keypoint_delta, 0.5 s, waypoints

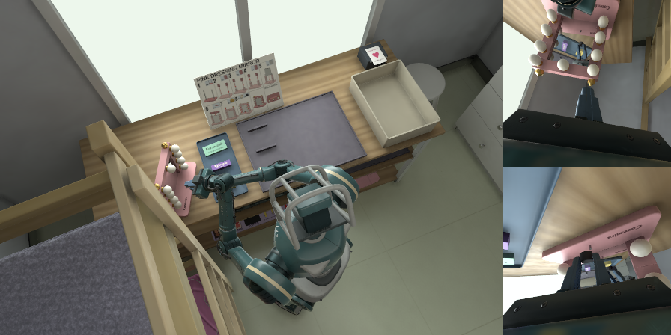R -379 1724 685, -65 71 26, -37 0 -93, 23. L -345 1456 586, -79 58 22, -25 1 -97, 0. Base. Camera 1800, -5 91 41, 100 6 0

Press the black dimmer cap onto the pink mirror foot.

R491508495490499477507499518 L500500500499500496502500505 B500500500
